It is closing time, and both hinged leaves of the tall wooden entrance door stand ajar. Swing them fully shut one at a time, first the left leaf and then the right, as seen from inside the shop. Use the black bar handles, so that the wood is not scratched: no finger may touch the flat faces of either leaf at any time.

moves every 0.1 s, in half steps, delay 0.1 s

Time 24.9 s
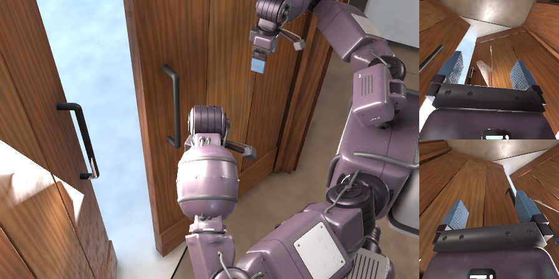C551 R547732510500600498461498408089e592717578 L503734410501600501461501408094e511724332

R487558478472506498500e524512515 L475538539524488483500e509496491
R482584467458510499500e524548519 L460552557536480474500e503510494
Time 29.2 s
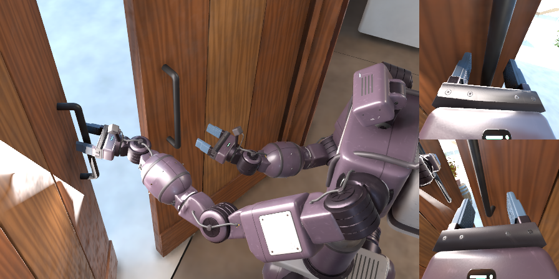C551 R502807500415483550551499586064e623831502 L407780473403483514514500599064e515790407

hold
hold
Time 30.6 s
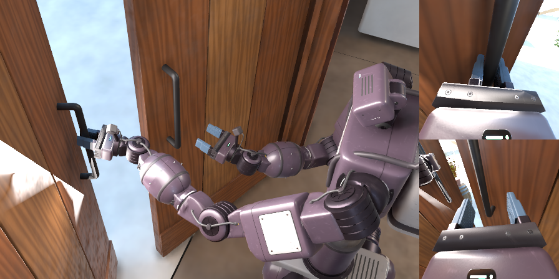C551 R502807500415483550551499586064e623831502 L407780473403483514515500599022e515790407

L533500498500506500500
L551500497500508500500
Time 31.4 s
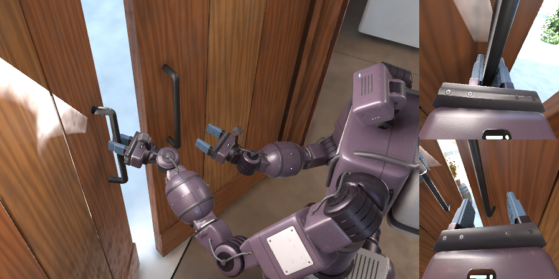C551 R502807500415483550551499586064e623831502 L440780468407484532533500595022e528809385

L597500470502516502500
L595500466502516502500
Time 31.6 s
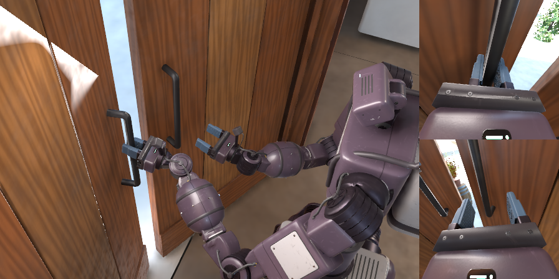C551 R502807500415483550551499586064e623831502 L448780465408484536537500593022e532812377

L593498464502516502500
L590498459502516502500
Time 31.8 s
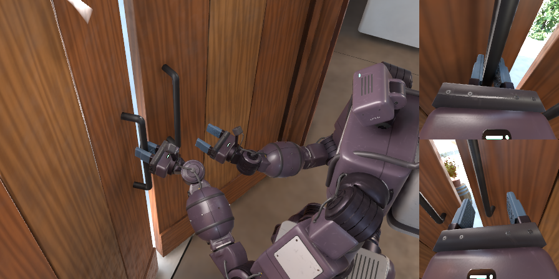C551 R502807500415483550551499586064e623831502 L458780462411484542542500591022e536814369

L584498460502514502500
L576498459502512502500
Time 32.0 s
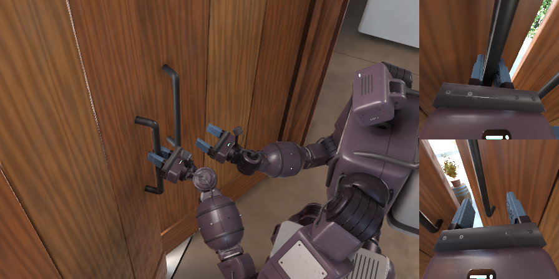C551 R502807501415483550551499586064e623831502 L468780458413484547547500588022e541815361

L563498464502512502500
L553498467502510502500
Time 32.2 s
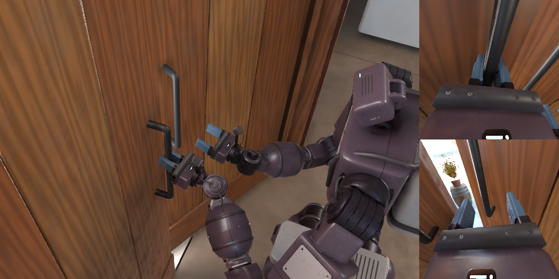C551 R502807500415483550551499586064e623831502 L476780454415483551551500586022e545815354

L540498471502508502500
L531498476500506502500
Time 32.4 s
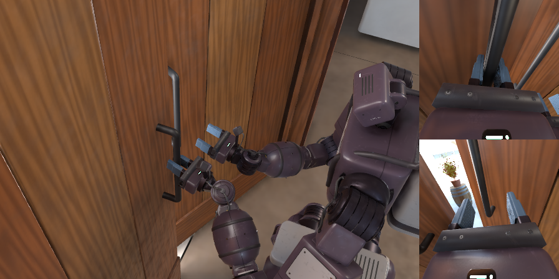C551 R502807500415483550551499586064e623831502 L481780451417483554554500584022e548814349

L521498481500504500500
L510498487e516502488
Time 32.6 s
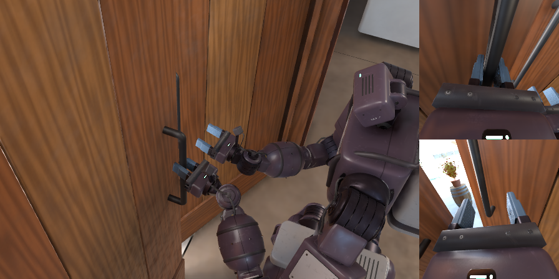C551 R502807500415483550551499586064e623831502 L484780450418483555556500583022e549814347

L508498487e515504492
Le509502491
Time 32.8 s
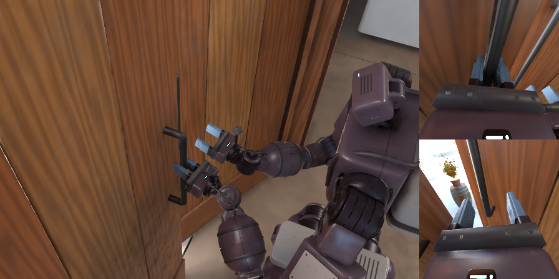C551 R502807501415483550551499586064e623830502 L484780450418483555556500583022e550815347

hold
hold
R496498498 L508498487502500502540
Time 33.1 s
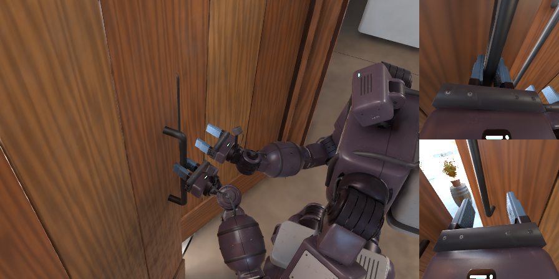C551 R502807501415483550551499586064e623831502 L484780450418483555556500583022e550815347

R490496499 L508498487502500502540
R480494501 L508498487500500500540
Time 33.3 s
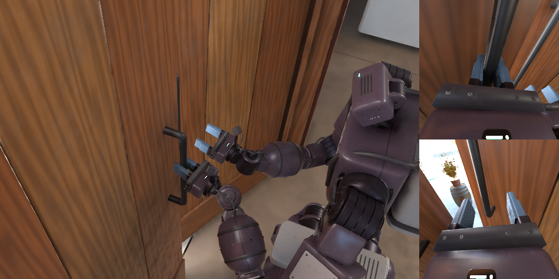C551 R501807501415483550551499586064e622830502 L484780450419483555556500583022e550815347

R471492504 L508498487500500500540
R461492507 L503502494500500500540
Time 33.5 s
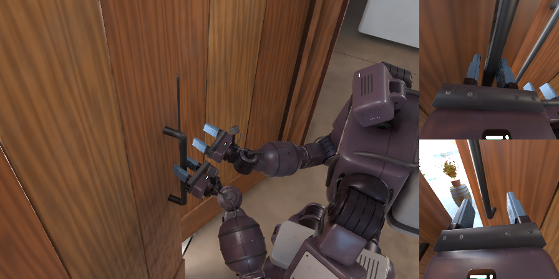C551 R498806501415483550551499586064e619830503 L485780448418483555556500583047e551814345

R452494514 L500502502502500500540
R450492516 L507502495502500500533
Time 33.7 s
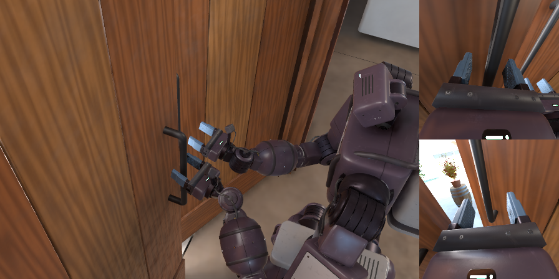C551 R493805503415483550551499586064e614829503 L485780449418483555556500583062e551815346

R452490514498498502500 L520504484
R454490514 L538512473
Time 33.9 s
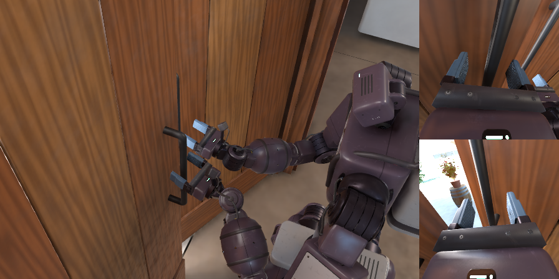C551 R488804504415482550550500586064e609827504 L487780447418483555556500583090e553815344

R456492516500500500500 L551520462
R464494513 L559530451
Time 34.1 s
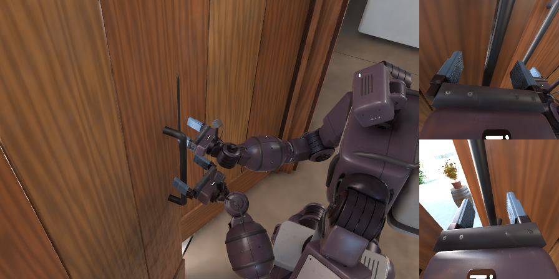C551 R483803506415482550550500586064e605825505 L492782443418483555556500583094e559816340

R470494512 L558538445
R476496513 L551542448
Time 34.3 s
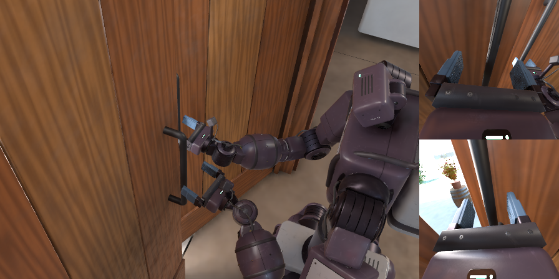C551 R480803507415482550551500586064e602824505 L498786437418483555556500583094e569816335

R481496510 L538540455
R487498506 L524534469
